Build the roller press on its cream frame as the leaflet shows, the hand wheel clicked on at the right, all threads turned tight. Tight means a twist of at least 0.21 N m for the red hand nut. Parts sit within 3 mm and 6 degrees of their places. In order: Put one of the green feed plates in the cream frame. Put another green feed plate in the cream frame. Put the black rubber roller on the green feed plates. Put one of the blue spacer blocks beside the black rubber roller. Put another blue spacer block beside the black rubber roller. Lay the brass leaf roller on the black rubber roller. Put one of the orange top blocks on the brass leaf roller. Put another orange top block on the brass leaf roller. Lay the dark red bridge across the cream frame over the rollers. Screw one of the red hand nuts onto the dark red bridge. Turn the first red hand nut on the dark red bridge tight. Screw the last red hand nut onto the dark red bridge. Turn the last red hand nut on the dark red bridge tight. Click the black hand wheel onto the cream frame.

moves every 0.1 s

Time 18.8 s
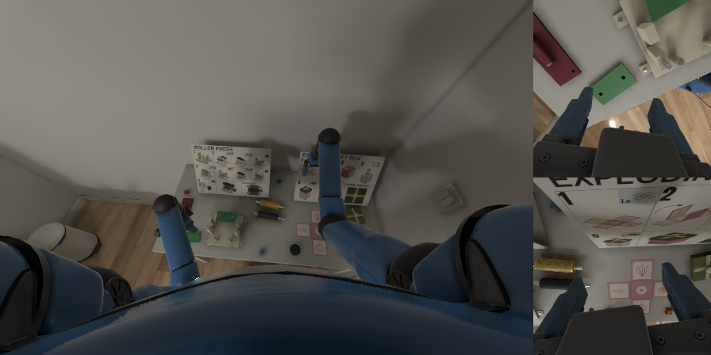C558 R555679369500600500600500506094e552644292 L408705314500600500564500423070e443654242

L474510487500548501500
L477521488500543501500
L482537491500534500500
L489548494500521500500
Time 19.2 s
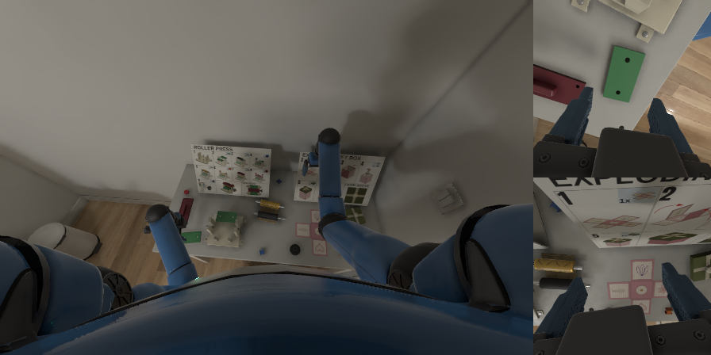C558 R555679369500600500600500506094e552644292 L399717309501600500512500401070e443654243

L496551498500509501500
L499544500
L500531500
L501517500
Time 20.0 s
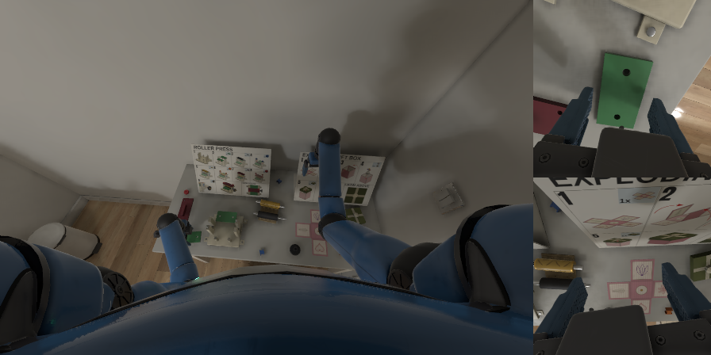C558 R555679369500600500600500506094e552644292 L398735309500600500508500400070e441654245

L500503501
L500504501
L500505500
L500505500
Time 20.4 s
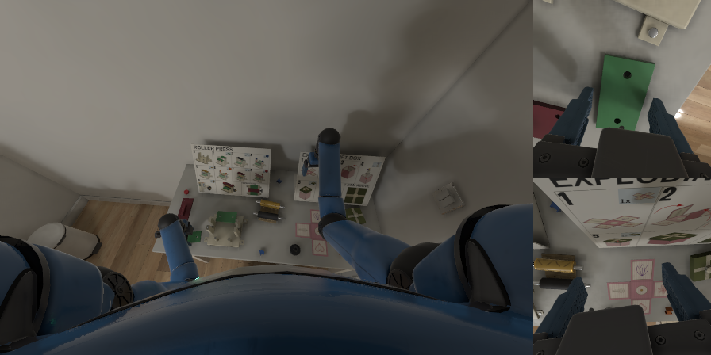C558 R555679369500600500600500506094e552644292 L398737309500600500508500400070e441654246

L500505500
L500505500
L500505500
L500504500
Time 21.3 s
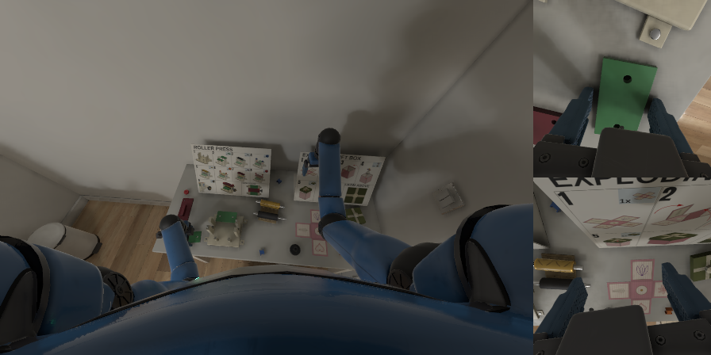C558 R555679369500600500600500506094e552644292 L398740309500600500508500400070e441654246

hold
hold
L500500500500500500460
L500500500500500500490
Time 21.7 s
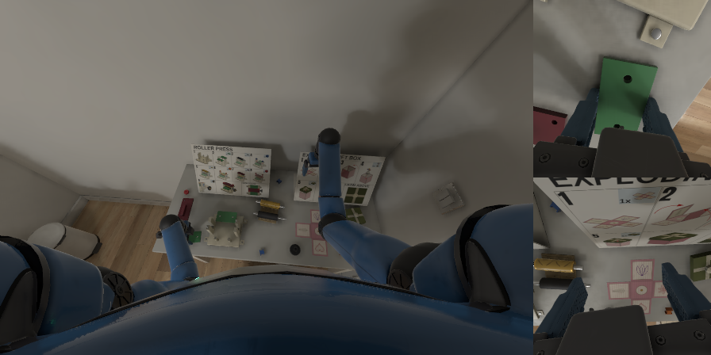C558 R555679369500600500600500506094e552644292 L398740309500600500508500400055e440654247

L500500499500500500490
L500500499500500500490
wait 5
L500491500
L500480500
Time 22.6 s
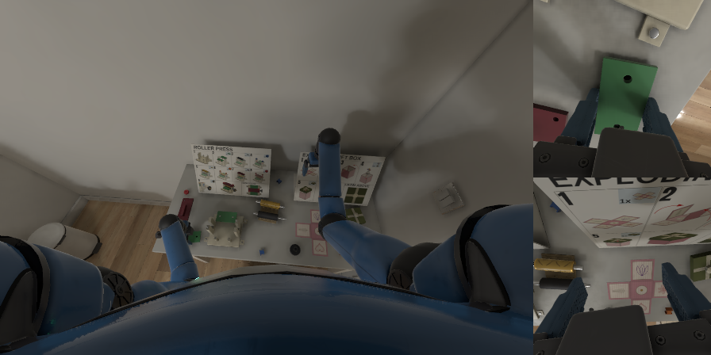C558 R555679369500600500600500506094e552644292 L398737309500600500508500400055e441654246

L500467501
L500457500
L502449499
L507445499500501500500
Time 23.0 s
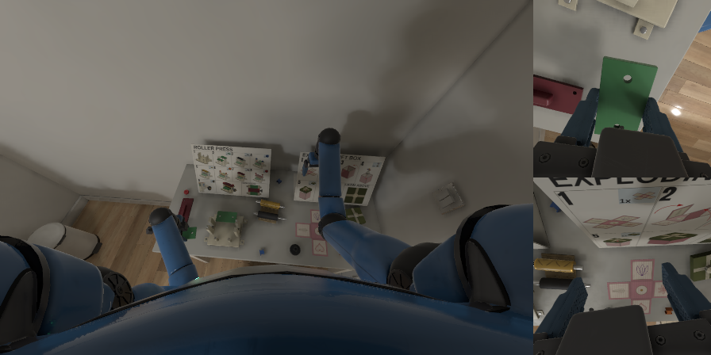C558 R555679369500600500600500506094e552644292 L399717309499600501507501400055e443654242

L518450499500502499500
L531460497499503499500
L545473496499505500500
L554486495500506500500
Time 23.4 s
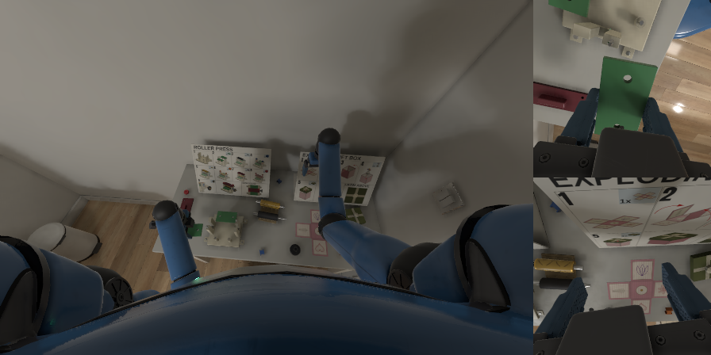C558 R555679369500600500600500506094e552644292 L415702307499600500502500400055e446654236

L558495494500507499500
L557502494500506499500
L550515495500505499500
L539527496500505499500
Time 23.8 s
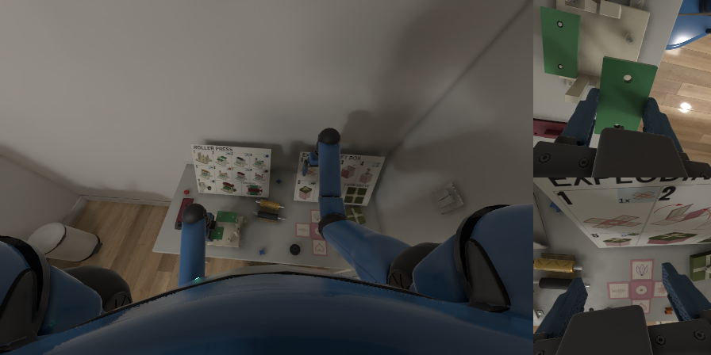C558 R555679369500600500600500506094e552644292 L437706305499600500493500400055e444652226

L524537498
L512540499500501499500
L505533499
L502522499
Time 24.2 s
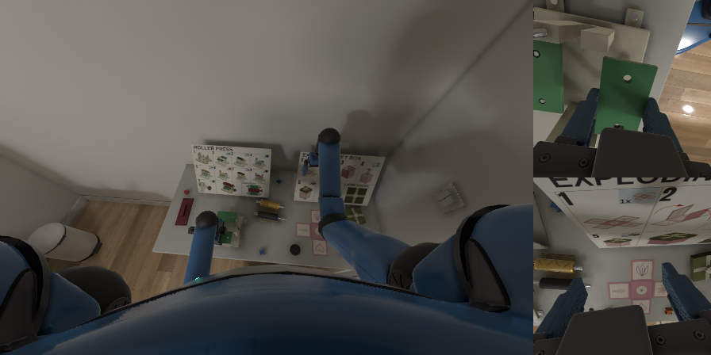C558 R555679369500600500600500506094e552644292 L443721304500600499491499400055e442652225

L501510499
L500502500
hold
L500500500
hold
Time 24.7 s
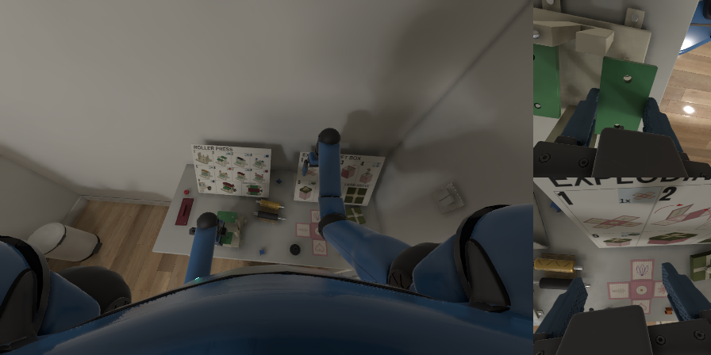C558 R555679369500600500600500506094e552644292 L443722304500600500491500400055e442652225

L500502500
L500504500
L500505500500500499500
L499505500
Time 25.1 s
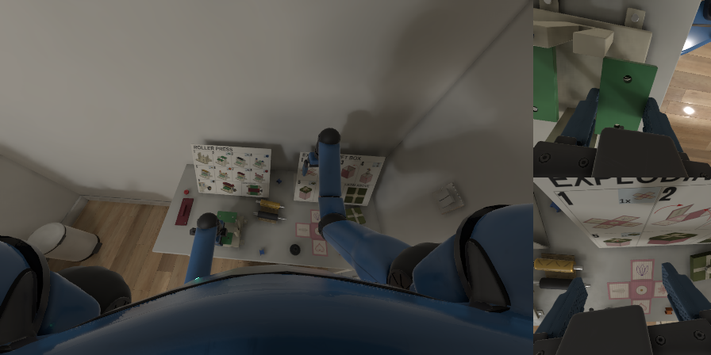C558 R555679369500600500600500506094e552644292 L442724304501600500491500400055e442652226

L500505500
L500505500
L500505500
L500504500
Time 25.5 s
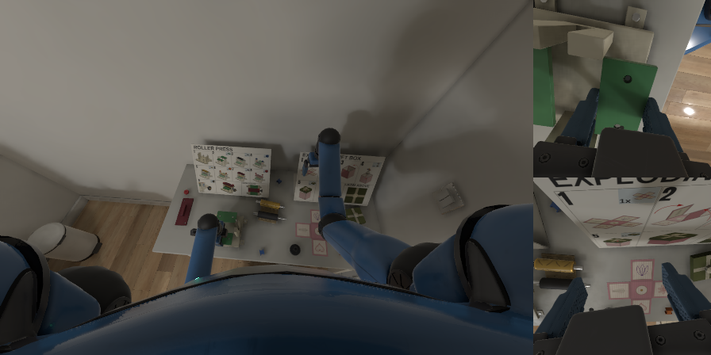C558 R555679369500600500600500506094e552644292 L442727304501600500491500400055e443653226

L500502500
hold
hold
L500501500500500500510
L500501500500500500509
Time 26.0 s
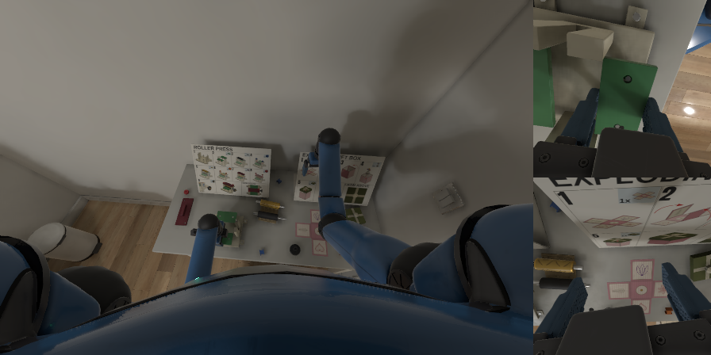C558 R555679369500600500600500506094e552644292 L442727305500600500491500400055e442653226

hold
hold
hold
hold
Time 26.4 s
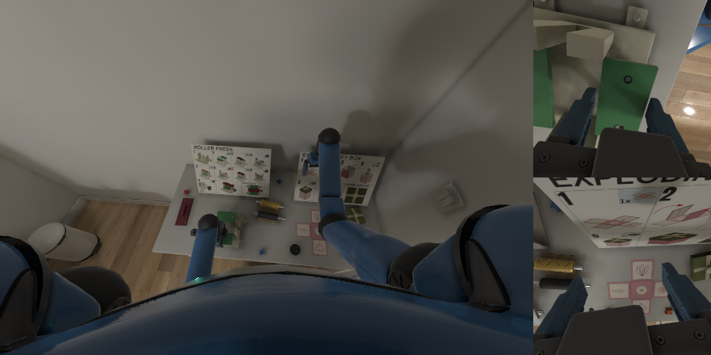C558 R555679369500600500600500506094e552644292 L442727304500600500491500400064e443653226

L500495499
L500487499
L500476500
L500464500
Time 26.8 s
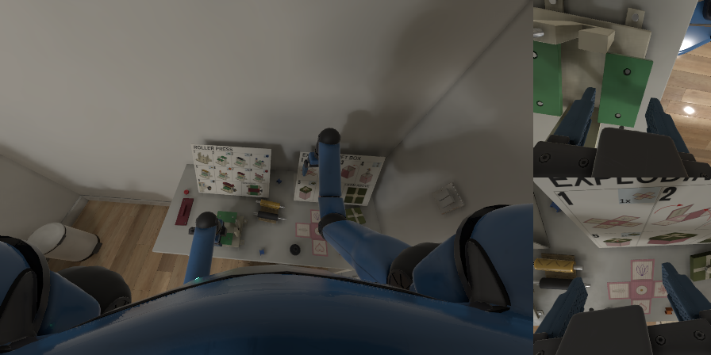C558 R555679369500600500600500506094e552644292 L442719305500600500491500400064e443652225

L503457501
L508455503
L517464507500501500484
L528479512
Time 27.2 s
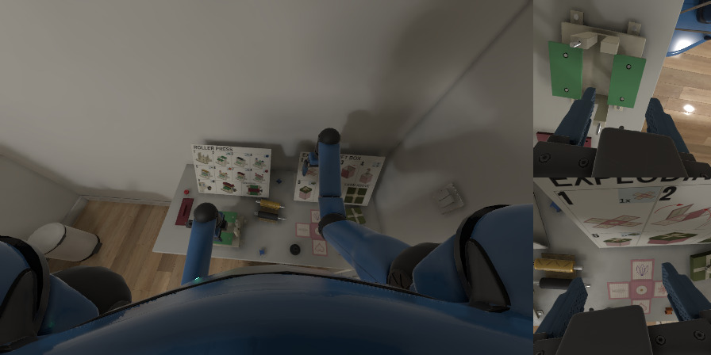C558 R555679369500600500600500506094e552644292 L448702307500600501490501400062e441653226

L537495517499502500500
L544509521499503500500
L549518523500502499500
L550521522500502499500
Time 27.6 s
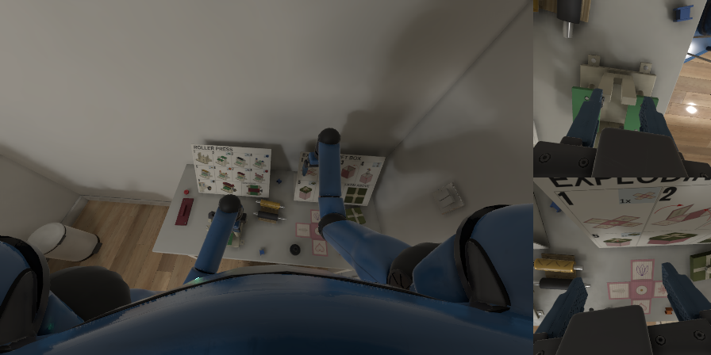C558 R555679369500600500600500506094e552644292 L468707316500600500487500401048e441654239

L549520522500503499500
L549520522
L550521522501502499500
L550521523501503500500
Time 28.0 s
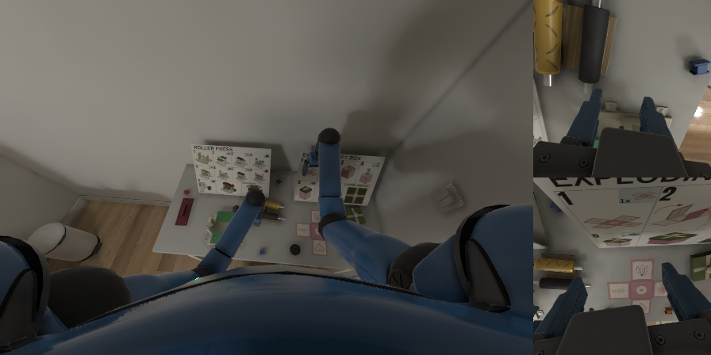C558 R555679369500600500600500506094e552644292 L490716325500600500483500401048e448653254

L547519522500503500500
L542517519500502499500
L533514515
L523509510501501499500
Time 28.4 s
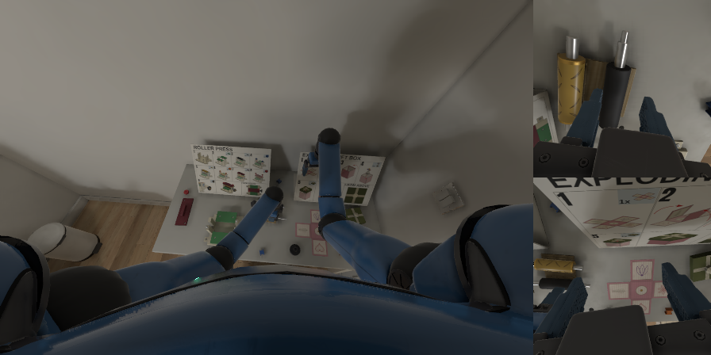C558 R555679369500600500600500506094e552644292 L506723333500600500480500402048e460649268

L513505505
hold
L500500501
hold
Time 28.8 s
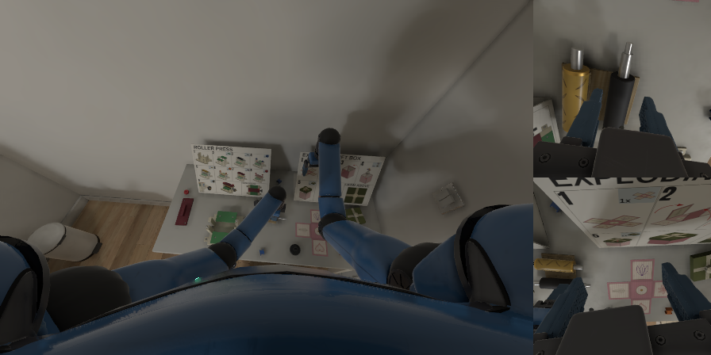C558 R555679369500600500600500506094e552644292 L508724334500600501480501402048e462648271

hold
L500508501
L499516501499500500500
L499518501
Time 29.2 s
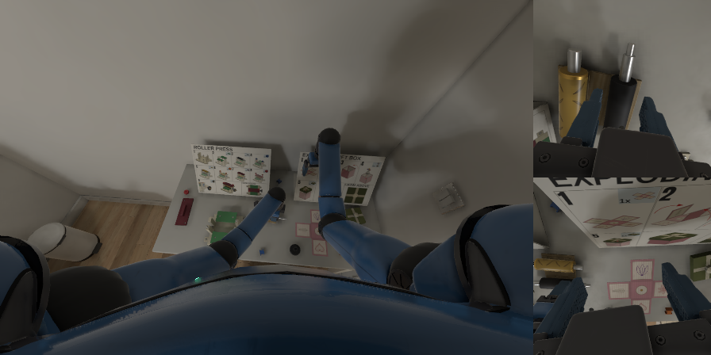C558 R555679369500600500600500506094e552644292 L508729334500600500480500402048e463647272

L499516501
L499514500
L499513499
L500508499
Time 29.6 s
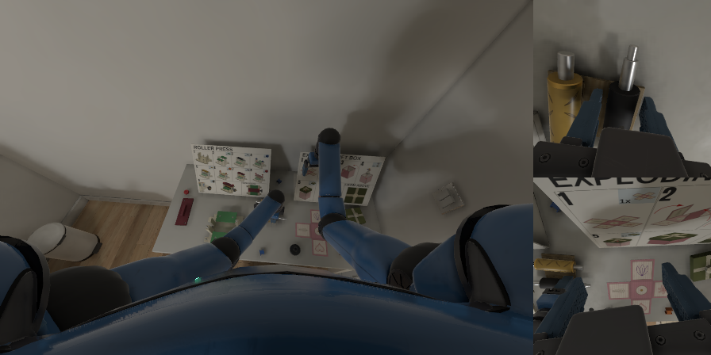C558 R555679369500600500600500506094e552644292 L508735334500600499480499402048e464646274

hold
L500499500
L500499500500500500460
L500500500500500500460
L500500500500500500460
hold
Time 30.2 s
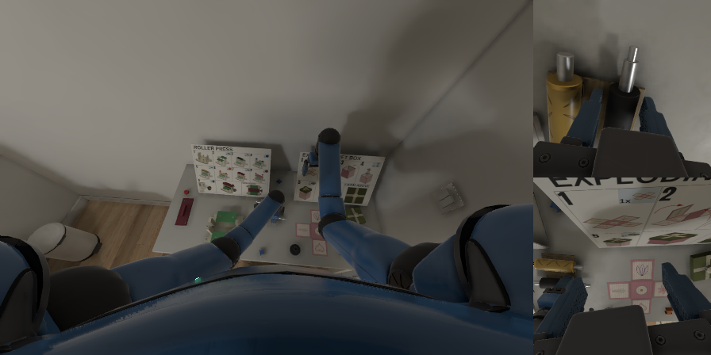C558 R555679369500600500600500506094e552644292 L508735334500600500480500402048e465646274

hold
L500499500500500500463
hold
hold
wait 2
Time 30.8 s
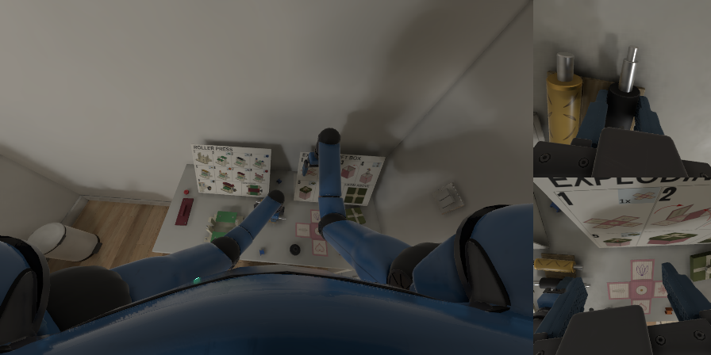C558 R555679369500600500600500506094e552644292 L508735334500600499480500402035e465646274

hold
hold
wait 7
R499500492503500500460 L500490500
R498500483505500500460 L499479499
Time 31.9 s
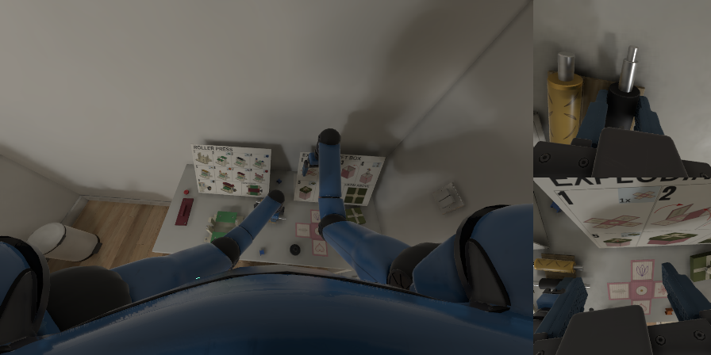C558 R555679367500600502600500506094e552645290 L508734334500600499480499402035e464646273

R497499470506500500460 L495466498
R496499458507500500460 L488456495500499501500
R494500449506499500460 L478456492
R491502445504498500469 L469462489500498500500
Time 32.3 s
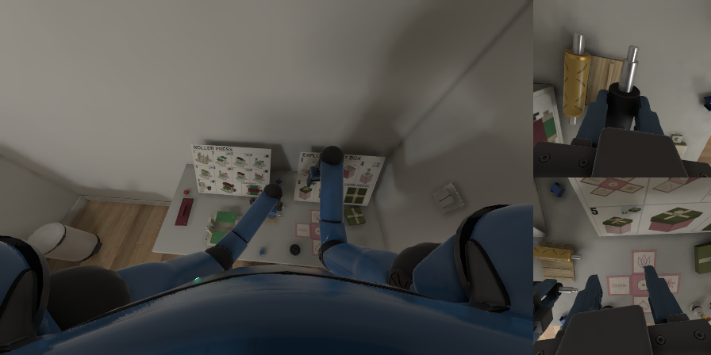C558 R553679351500599512600499506047e551652270 L502717333500600500481500402035e458650267

R482507448500493501500 L461471487500497500500
R472514453496486502500 L456478486500498501500
R462521464493480504500 L454481486500498501500
R455525475491476505500 L453482486500497501500
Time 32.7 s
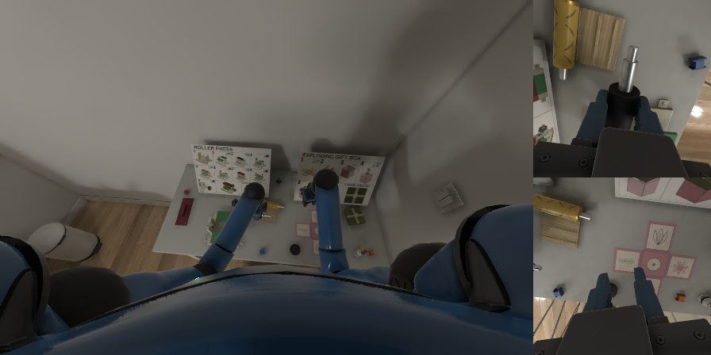C558 R541685331495600508597503525030e550654252 L484706327501600500484500401035e448653256

R451527483495473505500 L453483486500497501500
R449528487500472506500 L454484486500497501500
R449529488503472507500 L454488485500497501500
R449528489505472507500 L457496485500497501500
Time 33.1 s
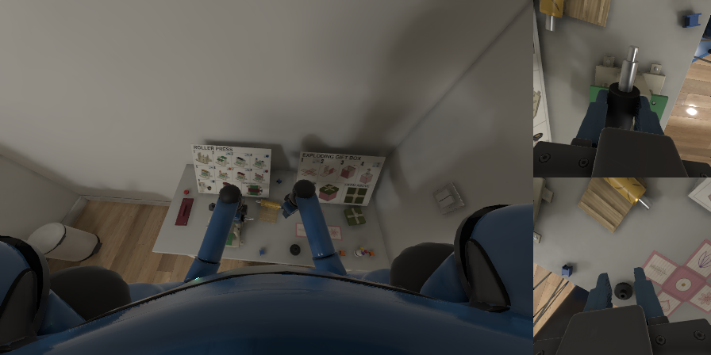C558 R519697324486599501578510562030e551654248 L464699320501600500489500401035e443654244

R448528489506472507500 L467512489
R448528489507472507500 L478525494
R449529490507472507500 L488527497500499501500
R450528490507473507500 L496520499
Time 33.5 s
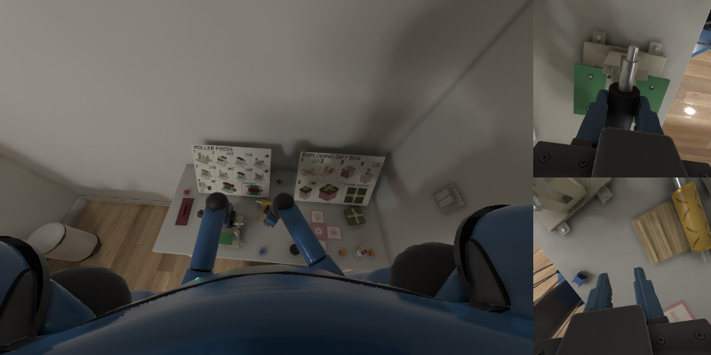C558 R497710319476597503544509590030e551654249 L453708317501600500491500400035e442654238

R454525491507476507500 L500510500
R460521492507479506500 L500502500
R470515494506484504500
R481510496504490503500 L500498499500500501500
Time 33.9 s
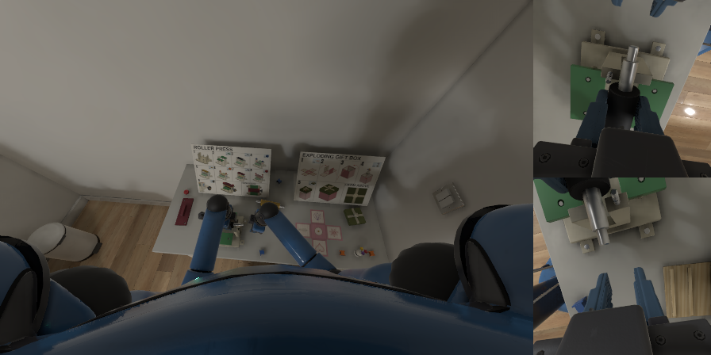C558 R480719315468595503513501599030e549654252 L453711317500600500491500400035e442654238

R490504498502495502500
hold
R500500500
hold
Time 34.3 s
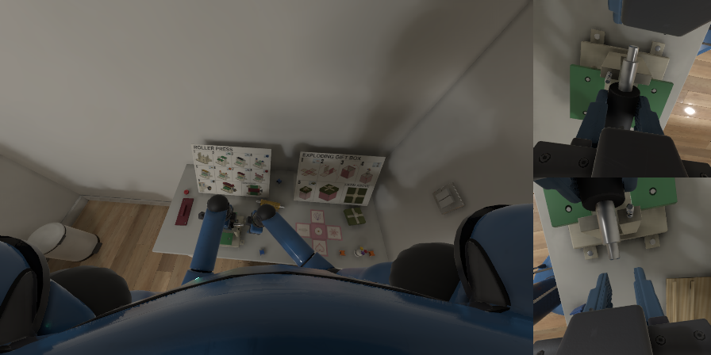C558 R477720315466594503509500600030e548654252 L453711317500600500491500400035e442654238

L500499500
L500501500500500500500
L500503500500500499500
L500503500500500498500
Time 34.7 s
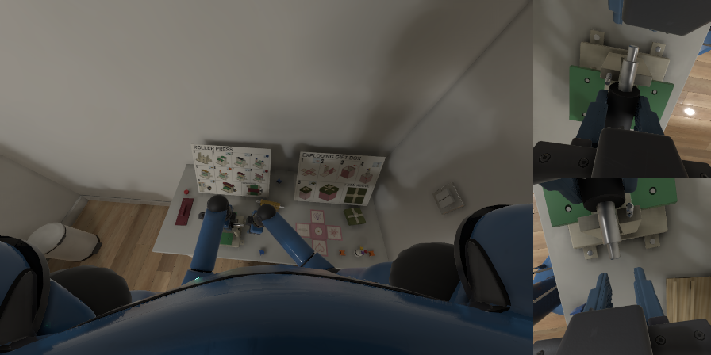C558 R477721315466594503509500600030e548654252 L453712317501600500491500400035e442654238

L500503500
L500504500500500499500
L500504500500500498500
L500503500500500498500
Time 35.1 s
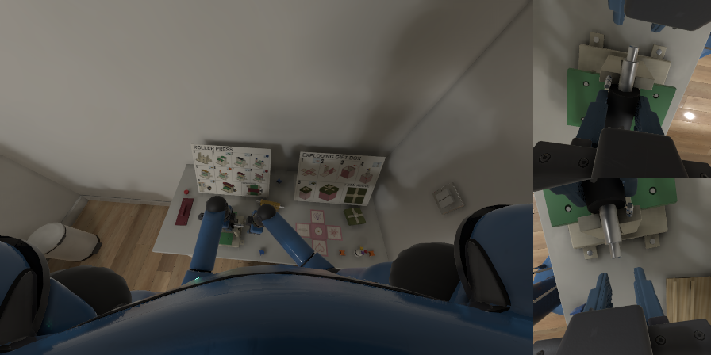C558 R477721315466594503509500600030e548654252 L453715317504600500491500400035e442654238

L499503500500500498500
L499503500500501498500
L500503500500501498500
L500504500500500498500
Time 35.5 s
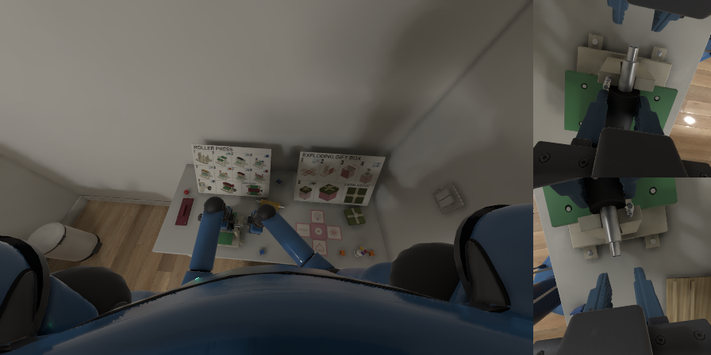C558 R477721315466594503509500600030e548654252 L453717317508600499491500400035e442654238

L500504500500500498500
L500503500500500498500
L500503500500500498500
L499504500500500498500
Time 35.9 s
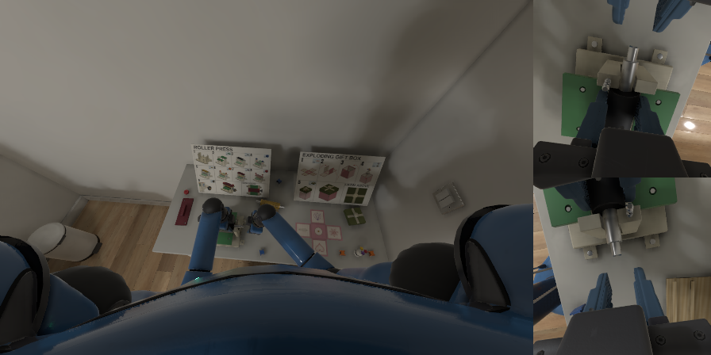C558 R477721315466594503509500600030e548654252 L453719317512599499491500400035e442654238

L499504500500500498500
L500503500500500498500
L500503500500500498500
L499504500500500498500
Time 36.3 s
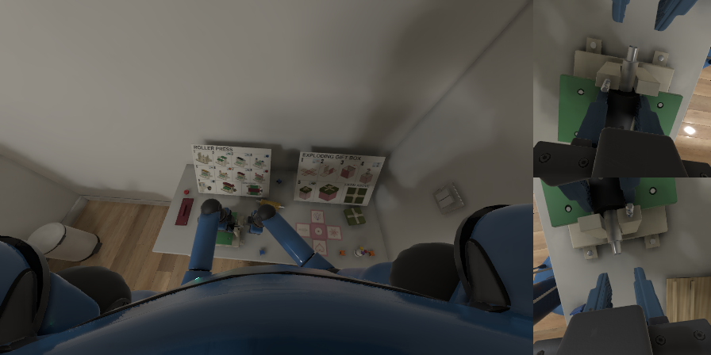C558 R477721315466594503509500600030e548654252 L453721317516599499491500400035e442654238

L499504500500500498500
L500503500500500498500
L500503500500500498500
L500504500
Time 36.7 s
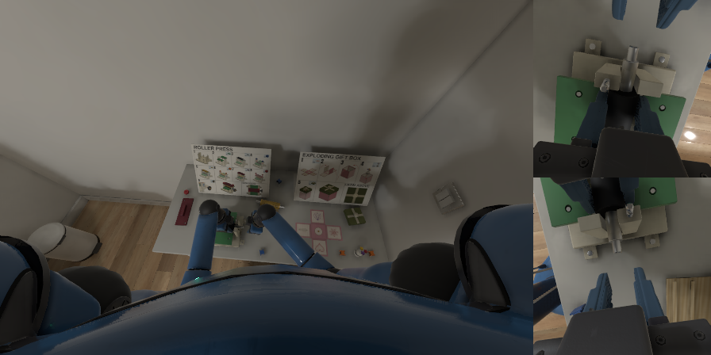C558 R477721315466594503509500600030e548654252 L453723317519598499491501400035e443654239

L500503500500500499500
L499501500
hold
L500499500500500500500
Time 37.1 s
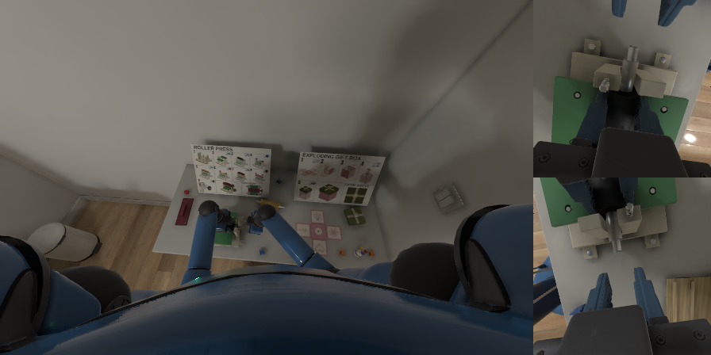C558 R477721315466594503509500600030e548654252 L453725317521598499491500400035e443654239

hold
hold
R493502501
R486505502
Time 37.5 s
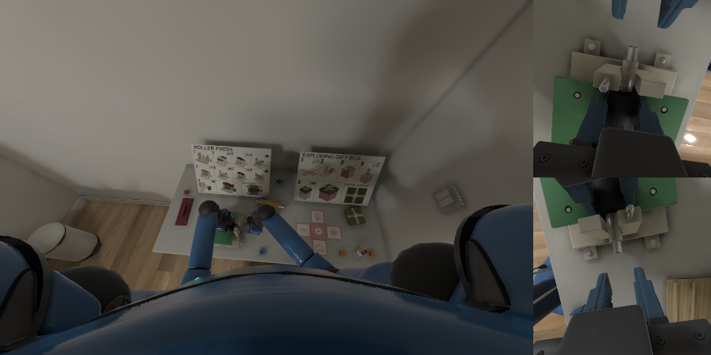C558 R476721315466594503509500600030e547654253 L453725317521598499491500400035e443654239

R482506502
R482505502
R483505501
R485504501
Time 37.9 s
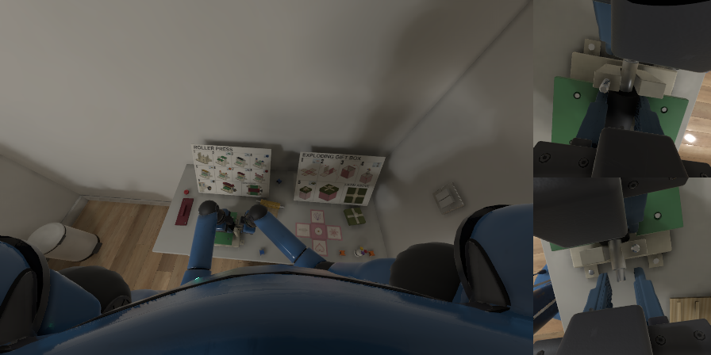C558 R468724316466594503509500600030e543654258 L453725317521598498491500400035e443654239

R492502501
R498501500
hold
R500499500500500501470
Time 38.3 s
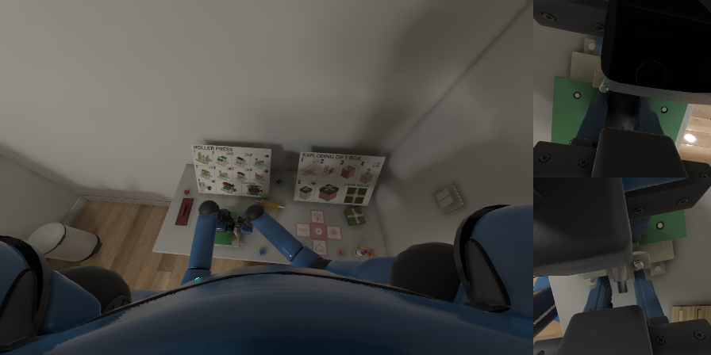C558 R466725316466594503509500600030e541653259 L453725317521598498491500400035e443654239

hold
hold
hold
hold
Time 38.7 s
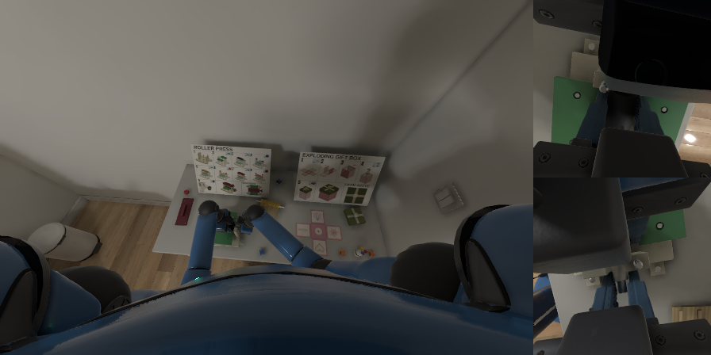C558 R466724316465594503509500600015e541653259 L453725317521598499491500400035e443654239

hold
hold
hold
L500500500500500500510
L500500500500500500509
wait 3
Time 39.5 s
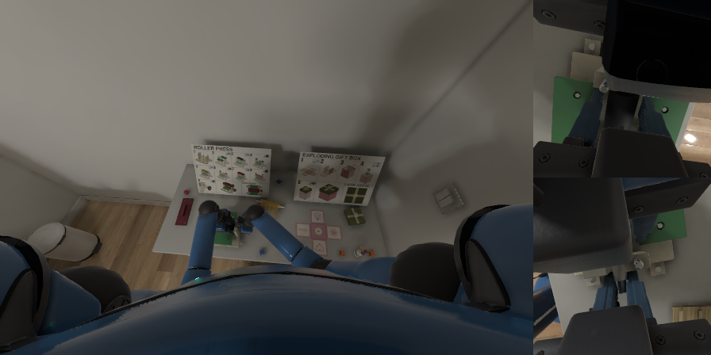C558 R466724316465594503509500600015e541653259 L453725317521598499491501400044e443654239

hold
L499495499
L497486498500500501500
L494477493500500505490
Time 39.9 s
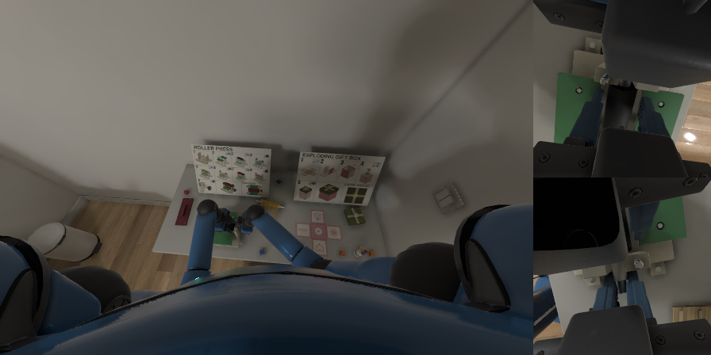C558 R466724316465594503509500600015e541653259 L451720317519598499491501400037e443654239

L490470484500500511500
R500502500 L490471481501500514500
R501506500 L492478484501500512500
R501509500 L495487490500500507500
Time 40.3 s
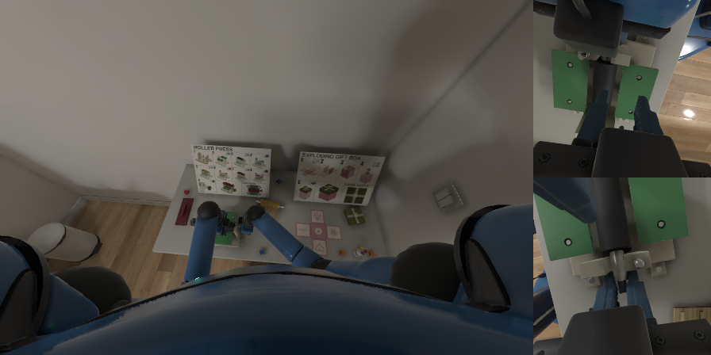C558 R466726316465594503509500600015e541653259 L448709310502600501491501400034e442653231

R500510500 L498495496499500503500
R499509500
R499509500
R500509500
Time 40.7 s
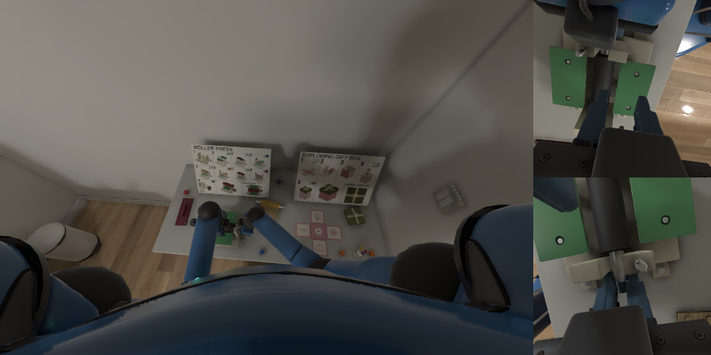C558 R466731316465594503509500600015e541653259 L447709309500600499491500400034e441653230

R500509500
R500507500
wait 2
R499501500
hold
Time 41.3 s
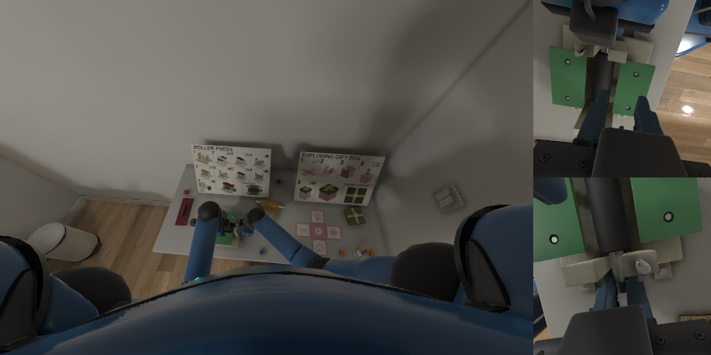C558 R466733316465594503509500600015e540653260 L447709309500600500491500400034e441653230

R498501500
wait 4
R498501500
hold
hold
hold
R500500500
